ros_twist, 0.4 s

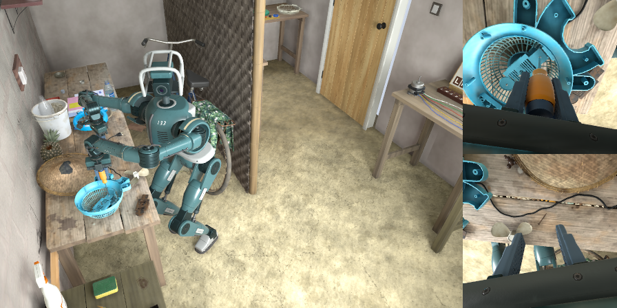R 313 -225 233, 0 0 -100, -13 -99 0, 46. L 447 -36 184, 0 0 -100, -84 55 0, 30. Base. Camera 1021 1305 1349, -59 -52 -62, -65 76 -1

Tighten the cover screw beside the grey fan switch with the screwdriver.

right_twist: {linear: {x: 0.000, y: 0.000, z: 0.000}, angular: {x: 0.00, y: 0.00, z: 0.00}}
right_gripper: {position: 0.046}
left_twist: {linear: {x: -0.004, y: 0.002, z: 0.000}, angular: {x: -0.01, y: -0.01, z: -1.67}}
left_gripper: {position: 0.000}
cmd_vel: {linear: {x: 0.000, y: 0.000}, angular: {z: 0.000}}
